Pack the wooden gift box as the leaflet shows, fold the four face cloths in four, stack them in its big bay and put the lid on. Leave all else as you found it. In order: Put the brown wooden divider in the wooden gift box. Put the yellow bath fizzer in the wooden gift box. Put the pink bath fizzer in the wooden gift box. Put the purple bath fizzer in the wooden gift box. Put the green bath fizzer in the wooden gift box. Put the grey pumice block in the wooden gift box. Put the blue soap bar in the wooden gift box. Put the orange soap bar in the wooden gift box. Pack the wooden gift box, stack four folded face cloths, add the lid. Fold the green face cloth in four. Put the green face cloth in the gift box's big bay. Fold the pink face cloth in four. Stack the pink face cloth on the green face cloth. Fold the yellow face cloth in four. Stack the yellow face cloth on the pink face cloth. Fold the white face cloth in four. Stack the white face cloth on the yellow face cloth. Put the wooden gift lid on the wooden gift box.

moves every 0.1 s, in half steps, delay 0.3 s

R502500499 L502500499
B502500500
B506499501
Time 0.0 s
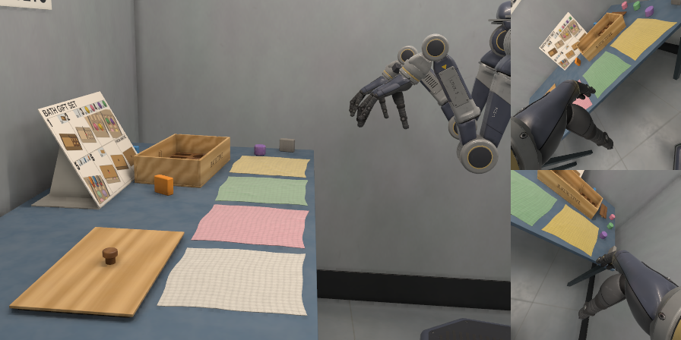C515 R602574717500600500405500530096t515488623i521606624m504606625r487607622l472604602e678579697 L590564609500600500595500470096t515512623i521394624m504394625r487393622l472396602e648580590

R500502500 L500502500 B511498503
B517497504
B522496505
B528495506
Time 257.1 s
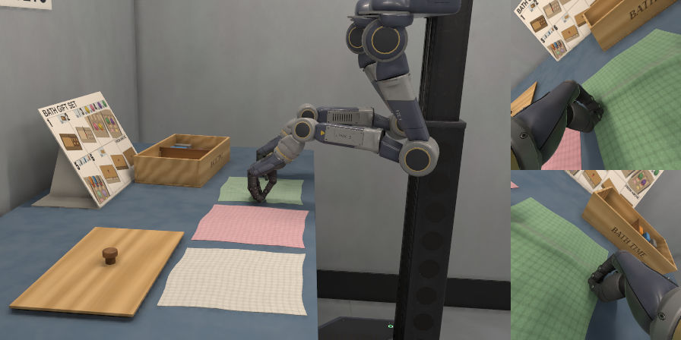C515 R512618665496600495401497510000t515541622i521547624m507545623r488547622l472549609e618574665 L507619612497600506599503490000t515459622i521453625m506456623r487453621l473451609e606578575

R498504500499500498500t500474503i501531502m499534503r499531502l499532501 L498504501499500496500t500526503i501469502m500466504r498471502l498470501
R495504503499500496500t500468503i501535501m499537502r500528500l501528499 L496506499t500532502i502465500m499463502r500473499l501471499
Rt500474502i500534499m498532500r502515498l502516498 L496506499500500498500t500527502i502467499m499468500r502485498
Rt500487500i499526496m498524498r501509498l502509498 Lt500516500i502476496m498476498r502490498l502490498
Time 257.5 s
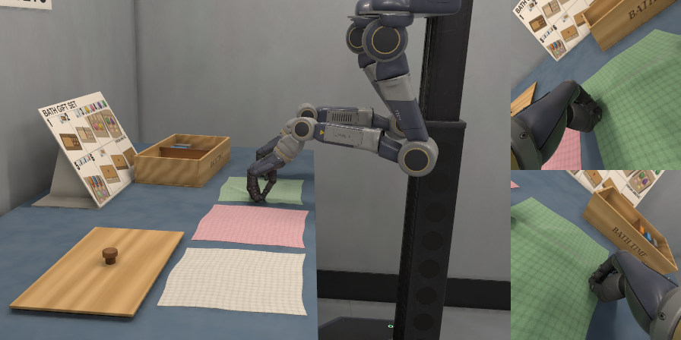C515 R512618664497600495400498510000t515540622i520550625m505550624r486559623l469560612e617574665 L507618612498600505599502490000t514460622i519449625m505450624r486441624l469440612e605578575

Rt500492499m498518498r501506499 Lt500512500i502483497m499482499r501494499l502495499
Ri500501500m499511499 Lt500511499i501491498m499486499l501497499
Rt499493500i500494502m500500501 Lt500511499i499504501m500496500
Ri500493502m501492502 Li499509503m500506502
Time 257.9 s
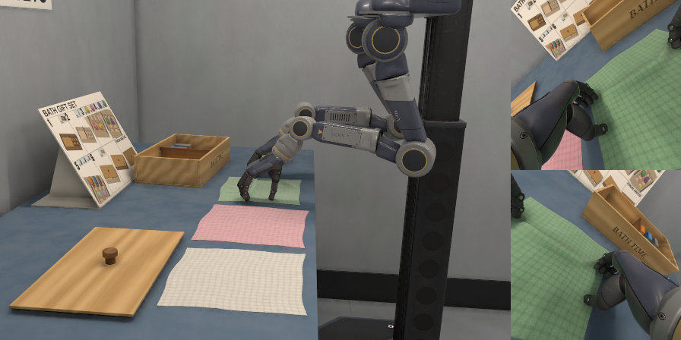C515 R512618665499600495400499510061t515513624i521589624m503588624r487582622l472584610e616575666 L506618612499600506599501490058t515486624i522411624m504415624r488418622l472415610e604579576

Rm501495502 Lt499509500m501509502
Rt500506500i500497501m501499501r500499500l500499500 Lt500499501i499506501m501501501r500501500l500501500
Rt500514499i500495500m501498500 Lt501482500i499509500m500503500
Rt501522498i500491500m501495500 Lt502467496i499514499m500506500
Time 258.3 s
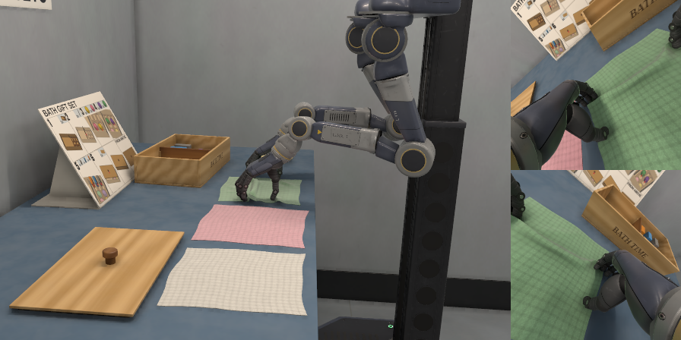C515 R511618665499600495400499510066t515508624i521585625m503591625r488585622l472586609e615576666 L506618612499600506599501490068t515494623i521414625m504409625r488415622l472413609e604579576

Rt501521497i500491499m500494500r500499500 Lt502464494i500515499m500509500r500501500l500501500
Rt501512499m500493501r500496500l500497500 Lt502473494i500512498m500510499r500505500l500505500
Rt500502500i500497500m500492500r500493500l500494500 Lt498517503i501493501m500509501r500504500l500504500
Rt499479502i501509501m500493501r500502500l500502500 Lt498530505i501482501m500503501r500498500l500497500
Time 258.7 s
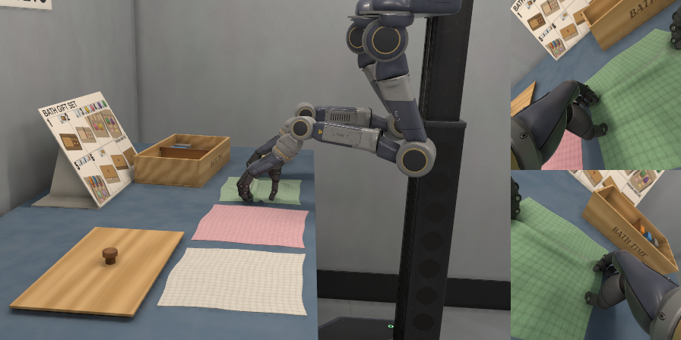C515 R512618665498600495400499510047t516523623i520578625m504592625r488584622l472585609e616575666 L507618612499600506599501490042t516476623i520425625m504411625r488416622l473414609e604579576

Rt499479502m500492501 Li501484501m500501501
Lt500515501i500493500r500496500
R500502500500500500500t500491500i500503500m500492500 L500502500500500500500t500511500
Rt500497500m500492500 Lt500511500i500501500
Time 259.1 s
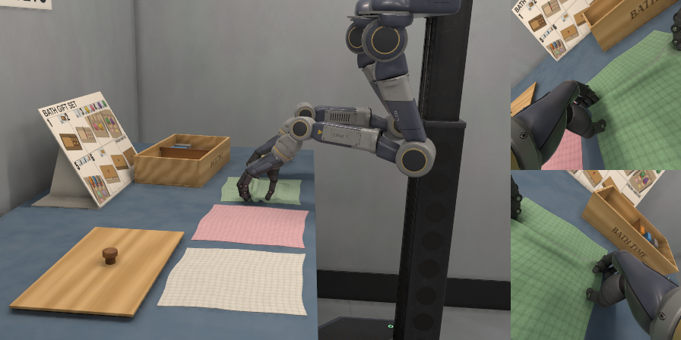C515 R511618665498600495400499510048t515521624i521579625m504589625r488582622l472584610e616575666 L506618612499600506599502490048t515480624i521418626m504416625r488418622l473415609e604579576

Rt500499500m500493499 Lt500509500i500501500
Lm500499500
Rm500497499
Rm500499500 Lt500501500
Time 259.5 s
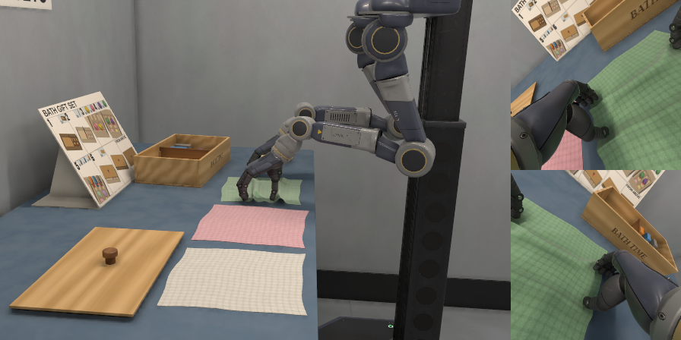C515 R511618665498600495400498510060t515509624i521584625m504583626r488585622l472586609e616575666 L506618612499600506599502490061t515492624i521415625m504417626r488416622l473413609e604579576

Rm500501500
Rm500502500 Lt500499500
R502500500m500503500 L502498500t500498500
R502498500m500504501 L502492500t499504500i500494500m500493500r500494500l500498500
R500494500 L500486500t500512500i500486500m500485500r500486500l500491497
R500492500m500502500 L500486500m500486500r500487500l500491497
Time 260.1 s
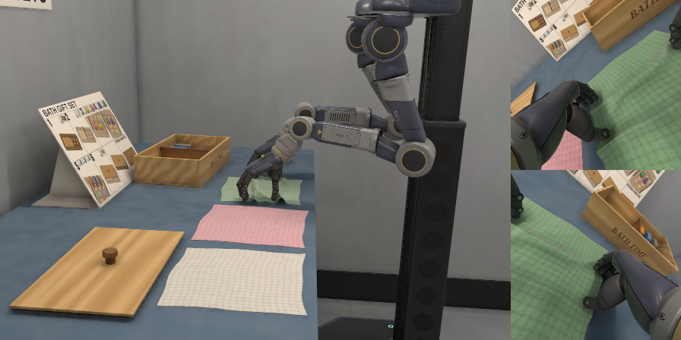C515 R511618665498600495400499510058t515509624i521584625m504581625r488585622l472586609e616575666 L506618612499600506599502490064t515494624i521416625m504416625r488416622l473413609e604579576

R500490500 L502490500i500491500r500491500l500493497
R500492500t500496500i500504500m500504500r500504500l500504499 Li500497500
R500494500t500488500i500512500m500513500r500512500l500511496 L502500500l500498499
R500494500t500484500i500516500m500516500r500514499l500514495 Ll500499500
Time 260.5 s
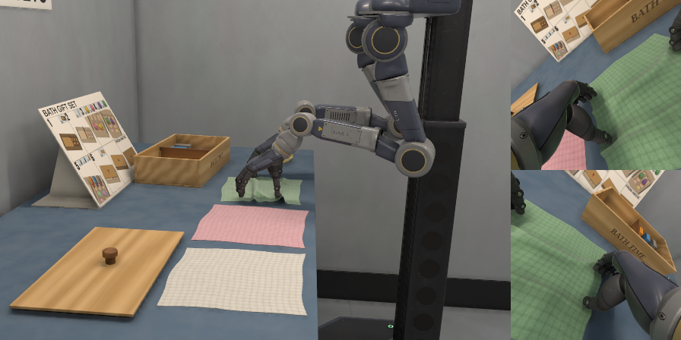C515 R511616665498600495400499510060t515509624i521584625m504584625r488585622l472586609e616576666 L506615612499600506599502490088t515505625i521403625m504402626r488403622l473404606e603579576

Rr500512499
L502502499l500499500
Rr500503500 L504502499
R500502500
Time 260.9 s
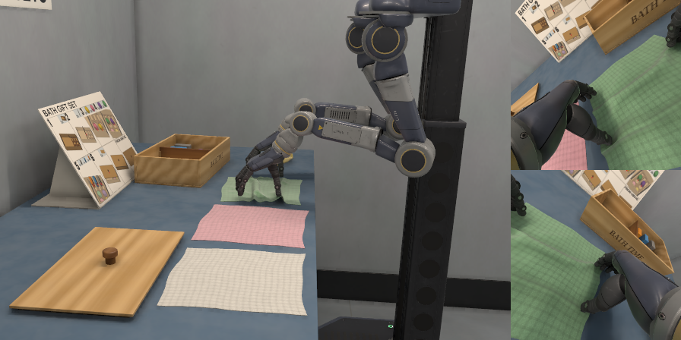C515 R511615665498600495400499510088t515495625i521599626m504598625r488597622l472599605e615576667 L506615612499600506599502490091t515506624i521401626m504401626r488401622l473402605e603579576

hold
L502502500
hold
R498500500 L504500499
hold
R500502500
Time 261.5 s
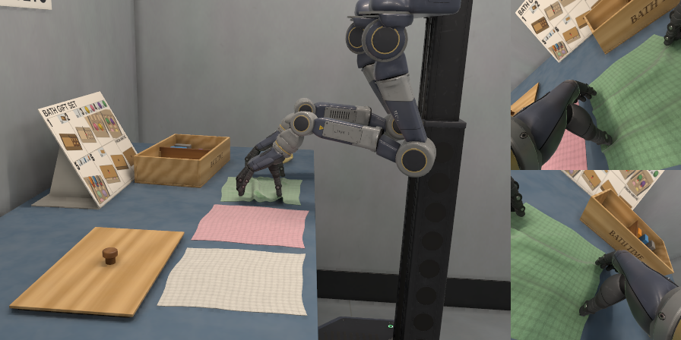C515 R511615665498600495400499510094t515492624i521601625m504601625r488602621l472601604e615576667 L507615612499600506599502490091t515506624i521401626m504401626r488401622l473401605e604579576

R500504500 L502502500
R500506500
R500508500 L502502500
R502512500 L502502500
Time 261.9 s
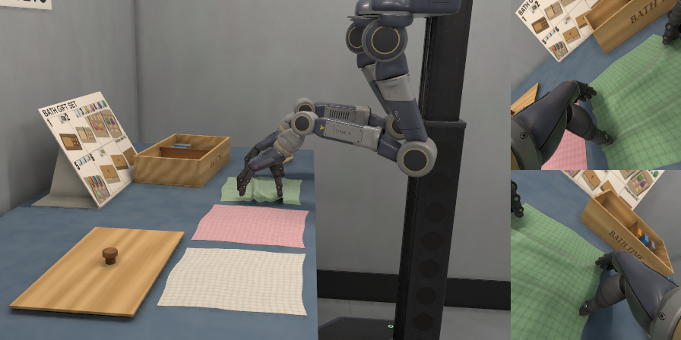C515 R511615665498600495400498510094t515492624i521601625m504601625r488602621l472601604e615576667 L507615612499600506599502490091t515506624i521401626m504401626r488401622l473401605e605578576

R502512500
R502510500 L502502499
R500510500 L502508499
R500510500 L502516500
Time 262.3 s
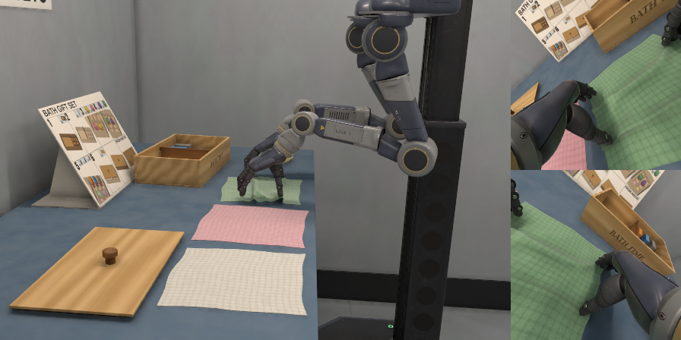C515 R511616665498600495400499510094t515492624i521601625m504601625r488602621l472601604e615576667 L508615612499600506599502490091t515506624i521401626m504401626r488401622l473401605e605578575

L502518500499500498500
R502506500 L502516500t500499500
L500514500
R502506500 L500510498t498499500
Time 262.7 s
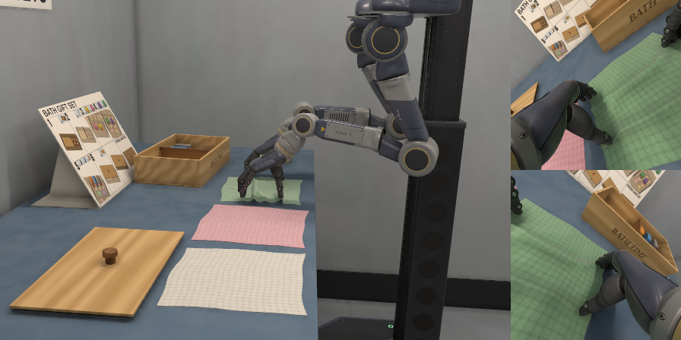C515 R511618665498600495400498510094t515492624i521601625m504601625r488602621l472601604e615576667 L508616612499600506599502490091t515506624i521401626m504401626r488401622l473401605e605578575

Lt498499500
R500506500 L500508498500500500500t497498500
hold
hold
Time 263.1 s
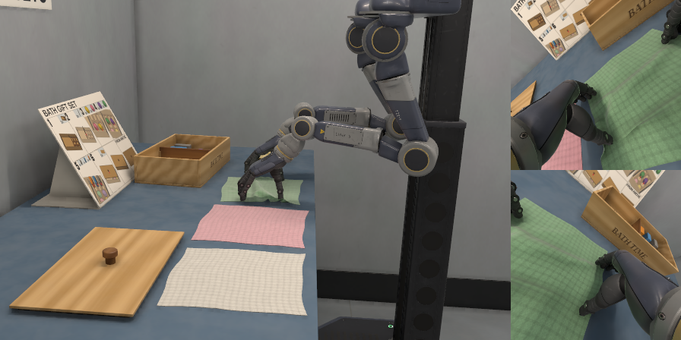C515 R511618665498600495400498510093t515493624i521601625m504601625r488602621l472601604e615576667 L508618612499600505599501490091t517507624i521401626m504401625r488401622l473401605e605578575

Lm500499500
Lt496498501
Rm500501501 Lt496497501
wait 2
Lt496498500
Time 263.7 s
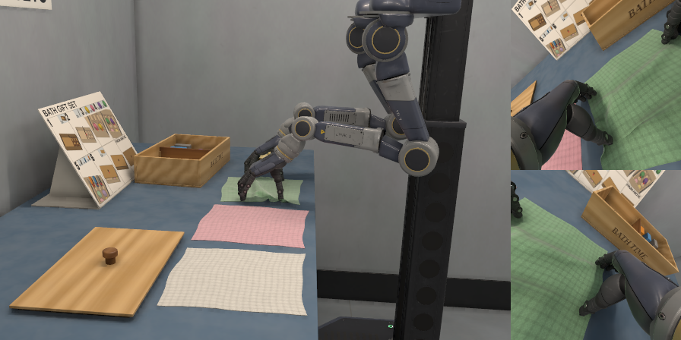C515 R511618665498600495400498510094t515492624i521601625m504601625r488602621l472601604e615576667 L508618612499600506600501490091t516506625i521401626m504401625r488401622l473401605e605578575

Rt500506500i500493500m500494500r500493500l500495502 Lt498494500i500506500m500507500r500506500l500506502
Rt500511500i500488500m500489500r500487500l500491504 Lt499489500i500511500m500512500r500511500l500510504
Rt500512500i500489500r500487500 Li500511500m500512500r500511500l500511503
Rt500512500i500490500m500488500r500487500l500492503 Lt499493500i500510499m500512500r500511500l499513501
Rt500513500i500489500m500488500r500488500l501487502 Lt499503500i500511500m500512500r500511500
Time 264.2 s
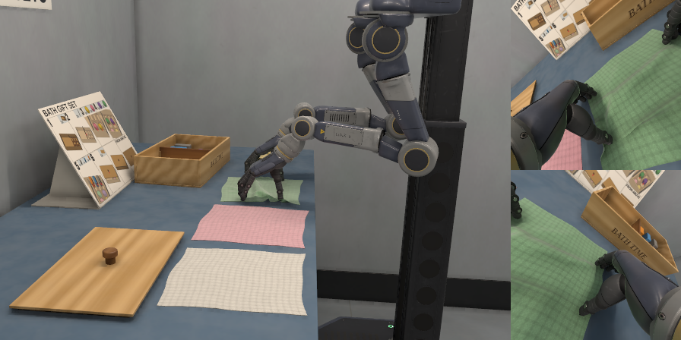C515 R511618665497600495400498510085t515496624i521594626m504599625r488595621l472596606e615576667 L508618612499600505600501490085t516505624i521407626m504404625r488406622l473409608e605578575

Rt500513500i500490500m500488500r500489500l501486501 Li500511500m500512500r500511500
Rt500513500i500491500m500488500r500495500l500495500 Li500505500m500512500r500505500
Rt499512500m500488500r500497500l500497500 Li500504500m500505500r500504500
Rm500488500 Lm500505500
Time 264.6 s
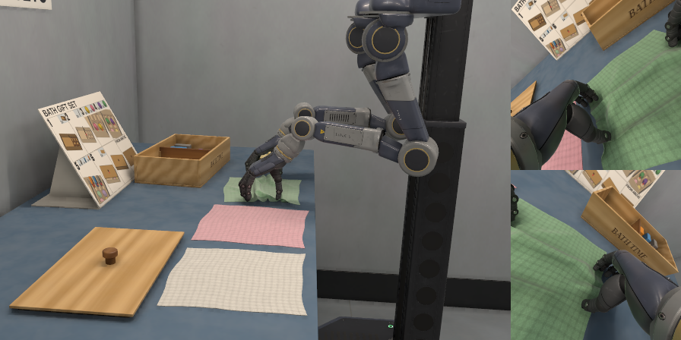C515 R511618665497600495400498510067t516505624i521582626m504591625r488581621l473584610e615576667 L508618612499600505599502490069t516501625i521419625m504414625r488419622l473422610e605578575

Rt500511499i500493499m500497499r500497500l500496500 Lt499498500m500501500r500504500l500503500
Rt501524496i499485497m500494499r500496500l500496500 Lt500483501i500508499m500505499
Rt503536490i499479494m500490497r500495500l500495500 Lt500468499i499515497m500509498r500503500l500503500
Rt502531492i500484496r500495500l500495500 Lt501462497i499517496m500511498l500502500
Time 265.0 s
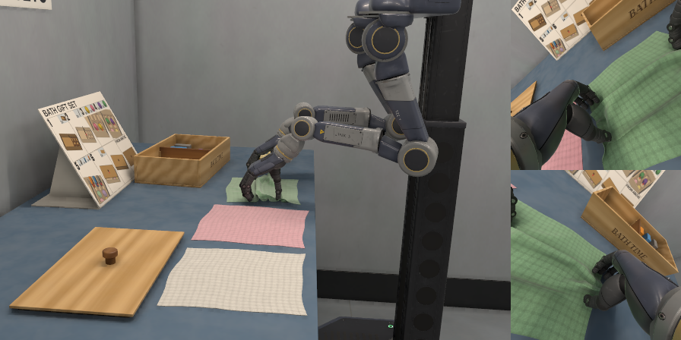C515 R510618665497600495400498510050t515513624i521575626m504582626r488577621l473579610e615576667 L507618612499600505599502490064t516501625i521424625m504420625r488424622l472422609e605578575

Rt501511497i500492499m500490499r500493500l500493500 Lt501464495i499513496m500509498r500503500l500503500
Rt499496502i500497501r500492500l500492500 Lt502469493i500509498m500508499r500506500l500506500
Rt499493503i500498501m500497501r500493500l500493500 Lt502477492i500513498m500515499r500514500l500514500
Rt499492503i500500501m500498501r500494500l500494500 Lt500497498i500508501m500512500r500516500l500516500
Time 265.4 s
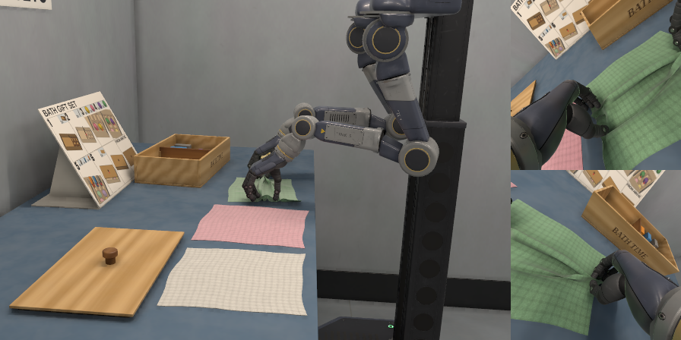C515 R511619665498600495400498510008t517543618i521558622m504573623r488571621l473573610e615576667 L509618612500600505600500490034t516484626i520440622m504429623r488427622l472425609e605578575

Rt499493503 Lt499507502i500504502m500508501r500513499l500513500
Rt499495502i500501501r500497500l500497500 L504504501t499505502i500504501m500504501r500510499l501510500
Rt499488502i500514501m500501501r500510500l501509500 Lt499504501m500503501r500507500l500507500
Rt499484501i500518501m499506501r500510500l499514500 Lt499502501i500503501m500503501r500506500l500506500
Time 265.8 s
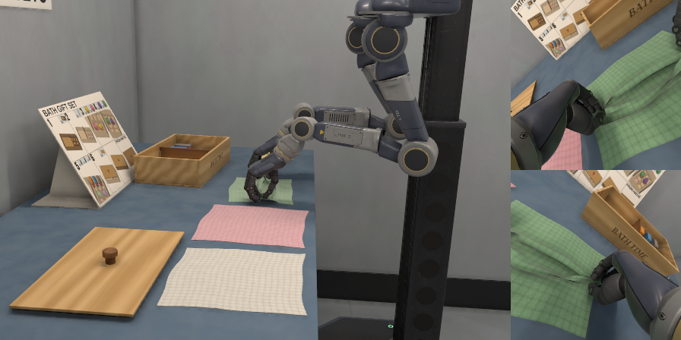C515 R510618665498600495400498510013t516535622i521557624m504570624r488562621l472564610e615576667 L508618612499600505599501490003t517464621i520448623m504443623r488442622l472440610e605578575

Rt499482502m499507502r500510500l500513500 Lm500503501r500504500l500504499
Rt500483501m499508501r500508500l500507499 Li500503500m500503500
Rt500486501m500507501 Lm500503500
Rt500488500 Lm500503500
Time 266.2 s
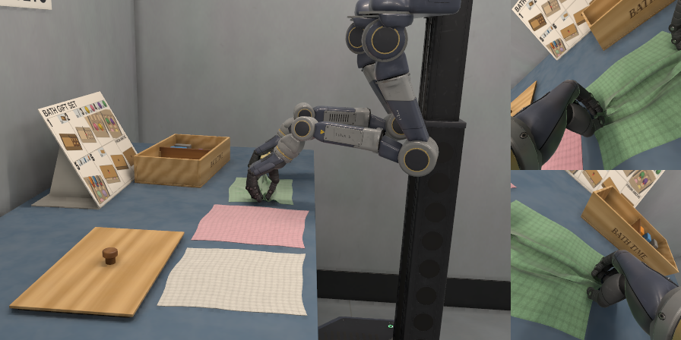C515 R510618665498600495400498510030t515526623i521571625m504571624r488570622l472573610e615576667 L508618612499600505600502490006t516470623i520451624m504446625r488451622l472449610e605578575

Rr500501500l500501500
Rt500492501m500503501 Lt500500501
hold
Rt500496501m500502501
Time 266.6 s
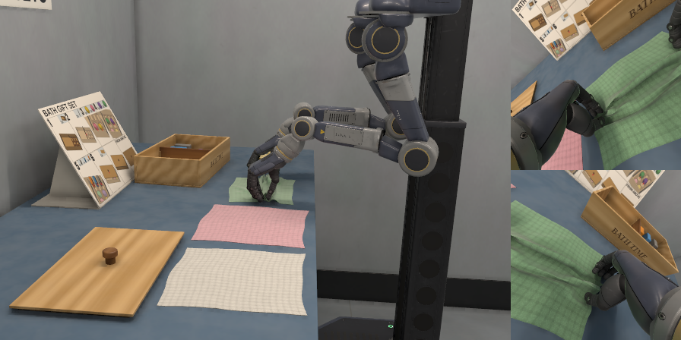C515 R510618665498600495400498510046t515515624i521575625m504577625r488576622l472578609e615576667 L507618612499600505599502490005t516471624i520453624m504449625r488453622l472451609e605578575

Lt500490498i500506498m500505499
Rt500497501 Lt501478493i499512495m501508497
Rt500498501m500501501 Lt503467486i498517491m501511495
Lt504467485i497518491m501511495
Rt500499500m501500500
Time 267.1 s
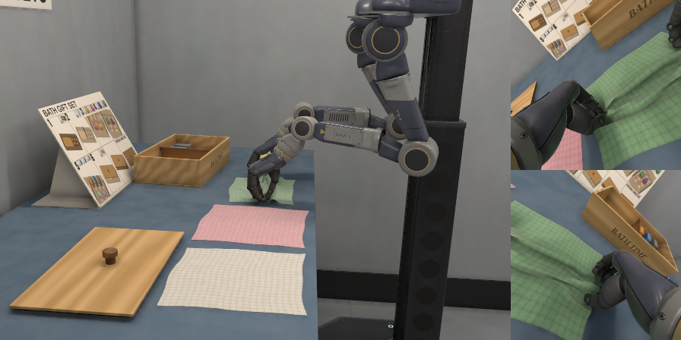C515 R510618665498600495400498510046t515515625i521575625m504577625r488576622l472578609e615576667 L508618612499600505599502490001t516469624i521454624m504451625r488453622l472451609e605578575

hold
Rt499500499m500499500 Lt504469485
Rm500499500
Rt499501499
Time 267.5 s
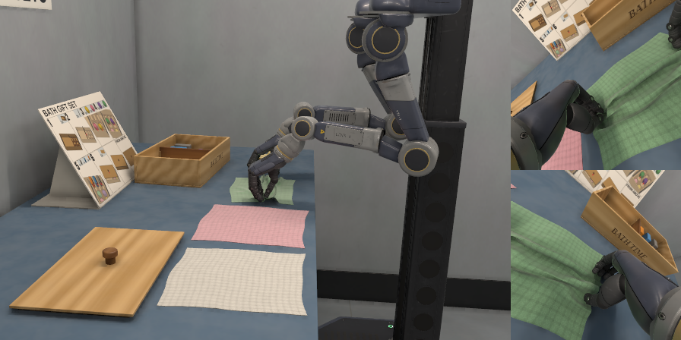C515 R510618665498600495400498510046t515515625i521575625m504577626r488576622l472578609e615576667 L508618612499600505599502490000t515464623i522453625m504455625r488453622l472451609e605578575

R502508499t499502500m500498500
hold
Rt499503500
Rm500497500
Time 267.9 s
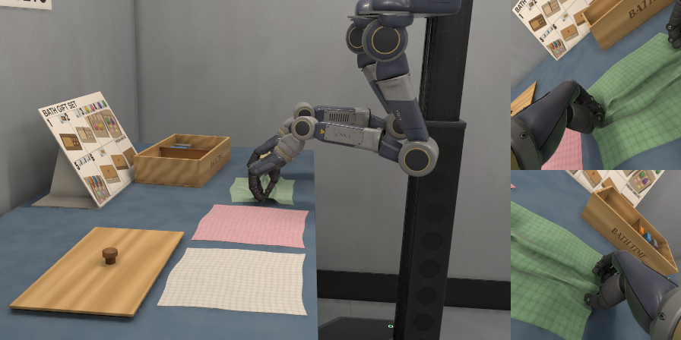C515 R510618665498600495400498510046t515515624i521575625m504577626r488576622l472578609e615576667 L508618612499600505599502490000t514464623i522453624m504455625r488453622l472451609e605578575

Rt500504500
hold
Rt500505500m500496499
hold
Rt500505500 Li497517491
Rt500505500
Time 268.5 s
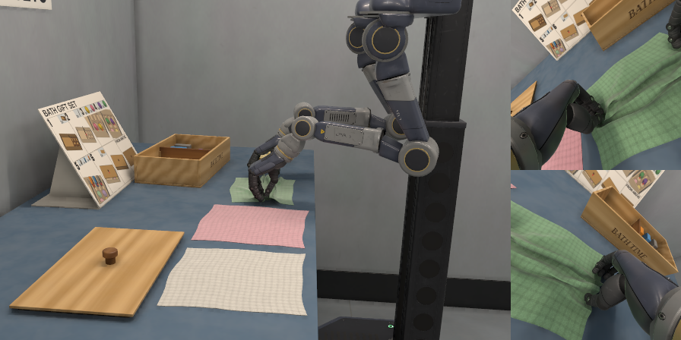C515 R511618665498600495400498510045t515516624i521575625m504577626r488576622l472578609e615576667 L508618612499600505599502490000t513463623i522454624m504454625r488453622l472451609e605578575

Rm500501501 Lt507470486
hold
hold
R498508500500500500500t501505499m500502500
hold
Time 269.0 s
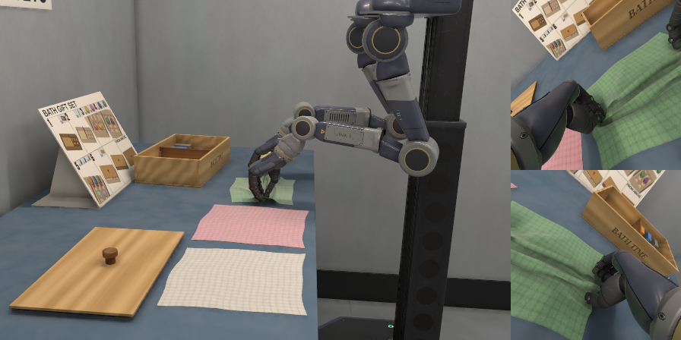C515 R511618665498600495400499510042t514517625i521575625m504574625r488576622l472578609e615576667 L508618612499600505599502490000t512463623i521454624m504454625r488453622l472451609e605578575

hold
Rm500503500
Rt501506500m500503501
hold
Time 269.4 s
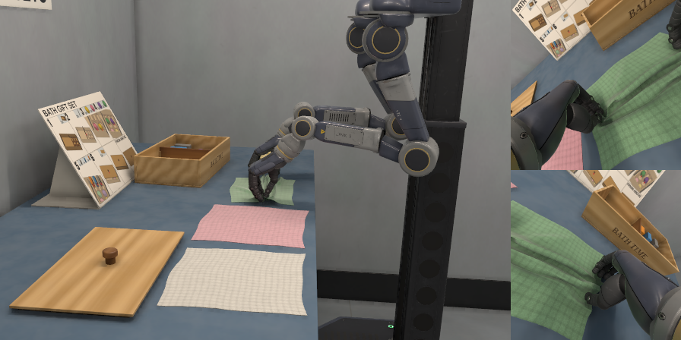C515 R511618665499600495400499510042t514517624i521575625m504574625r488576622l472578609e615576667 L508618612499600505599502490000t512462623i521454624m504453625r488453622l472451609e605578575

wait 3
Rm501503501
Rt502506499
hold
hold
Rm500503501
hold
hold
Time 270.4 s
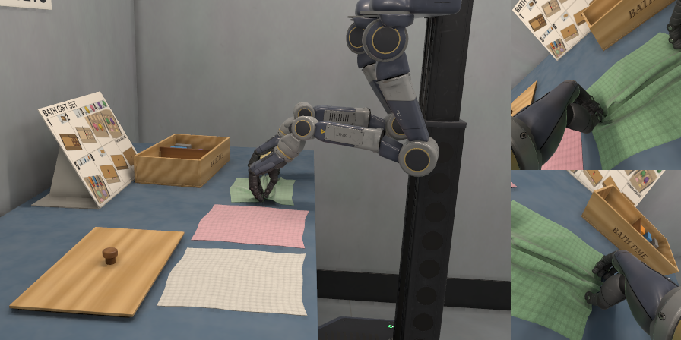C515 R511618665499600495400499510040t515520624i521575625m505575625r488576622l472578609e615576667 L508618612499600505599502490000t512462623i521454624m504453625r488453622l472451609e605578575

Rt501503500m500504501
hold
Rt501502500
hold
Rt501501500
Rm499504502
hold
Rt501501500
Rt501500500
Rm500506501
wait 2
Rt500499500
hold
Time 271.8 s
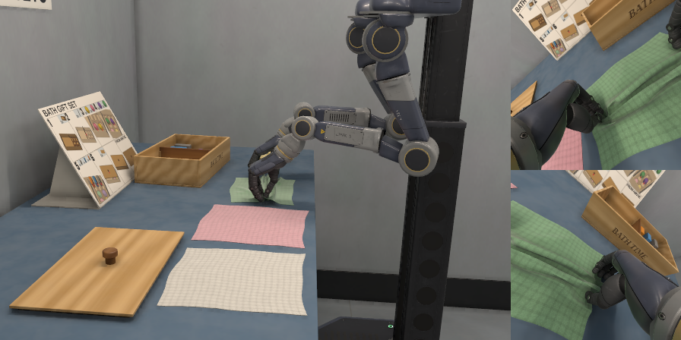C515 R511618665498600495400499510040t515520624i521575625m504575625r488576622l472578609e615576667 L508618612499600505599502490000t512462623i521454624m504453625r488453622l472451609e605578575

hold
Rt500498501
Rm500506502
R502504500 L502506500
R502502500 L500502502
R502496500t500498500m500504501 L500496502
R504490501t500498500 L498490501500498500500
R502484500500498500500t500499500m500499500 L496484501
R500480500t500501500m500496499 L496480501
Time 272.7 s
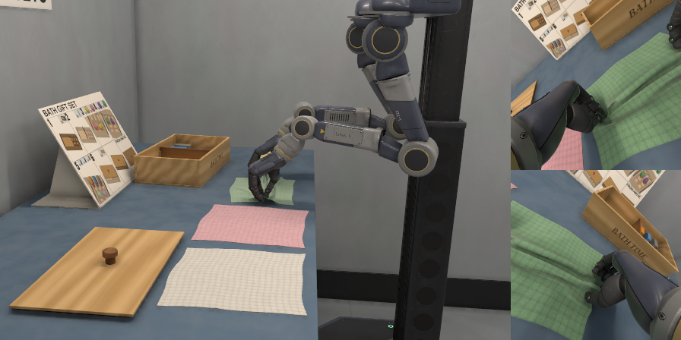C515 R511618665498600495400499510043t515519625i521575625m504578626r488576622l472578609e615576667 L508618612499600505600501490000t512462623i521454624m504453625r488453622l472451609e605578575

R498474500 L496474501
R494468500m500497499 L494470500
R493466502 L492466500
R493466502 L493466502
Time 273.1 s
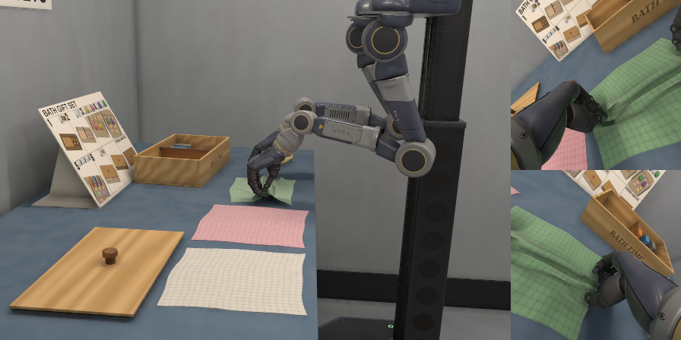C515 R511614665498600495400499509043t515518625i521575625m504577626r488576622l472578609e615576667 L507614612499600505600501491000t512462623i521454624m504453625r488453622l472451609e604579576

R494474499 L495472503
R496482499 L498482501
R498490501 L498490500
hold
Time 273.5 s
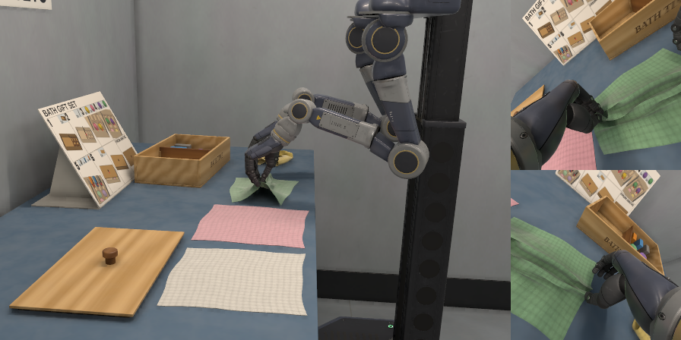C515 R510606665498600495400499509042t515518625i521575625m504576626r488576622l472578609e611578670 L505606612499600505600501491000t512462623i521454624m504453625r488453622l472451609e600580576

R500500500500500502500
hold
R502502499
hold
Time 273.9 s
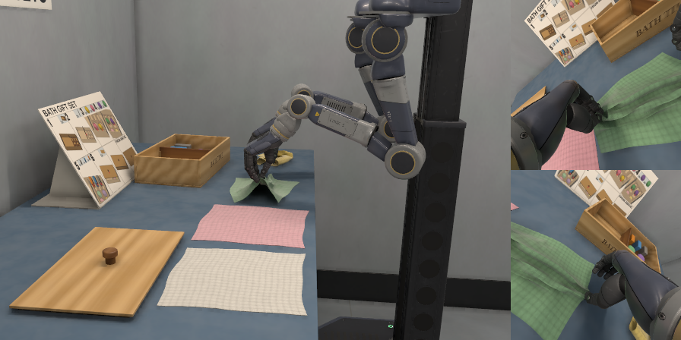C515 R509604665498600495400499509042t515518625i521575625m504576626r488576622l472578609e609579672 L505604612499600505600501491000t512462623i521454624m504453625r488453622l472451609e598581577

hold
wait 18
L502508500
L502518500
L502526499
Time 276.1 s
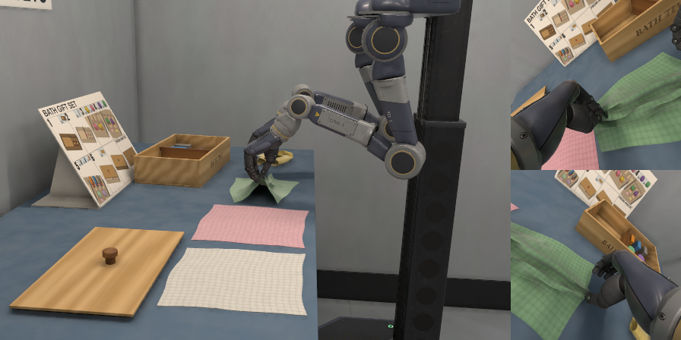C515 R509604665498600495400498509042t515518625i521575625m504576626r488576622l472578609e610579672 L505604612499600505600501491000t512462623i521454624m504453625r488453622l472451609e598581577

L502532499
L502536500
L502536500
L502530500
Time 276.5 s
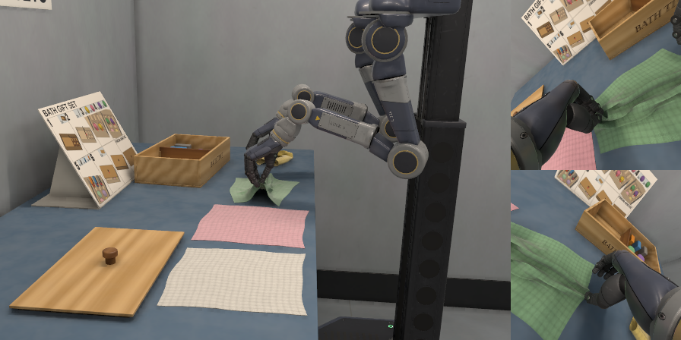C515 R509604665498600495400498509042t515518625i521575625m504576626r488576622l472578609e610579672 L505608612499600505600501491000t512462623i521454624m504453625r488453622l472451609e599580576

L502522500
hold
hold
hold
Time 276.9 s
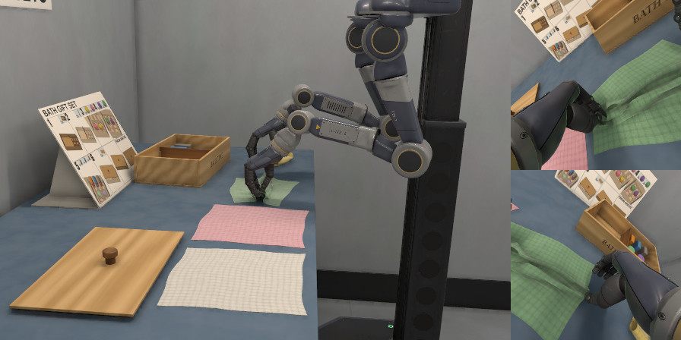C515 R509604665498600495400498509042t515518625i521575625m504576626r488576622l472578609e610579672 L505615612499600505600501491000t512462623i521454624m504453625r488453622l472451609e602579576

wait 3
Lt506476490i498513494m501506496r500497501l499497501
Lt504494498i500492502m500491500r500492500l498488502
Lt503513501i500480502m500478500r499474502l499477501
Lt502519502i501473501m501475500r500479501l501476499
Lt502522502i499476498m501482500r501487499
